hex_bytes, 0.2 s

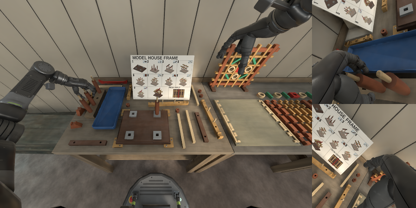R 271 186 365, 0 100 0, -17 0 98, 96, tips 15 -12 123, 23 106 124, 6 106 125, -10 40 66, -21 39 60. L -423 455 466, 0 100 0, -85 0 -52, 42, tips 15 -18 125, 24 -75 125, 6 -75 126, -10 -41 66, -21 -39 59. Base. Head 0 45. Camera 1348, 0 75 66, 100 0 0

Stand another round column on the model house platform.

80080080080080080000080080080080080080080080080080080080080080080080B7ED7F980080080090B800800800800800800800800800800800800800800800800800800800800
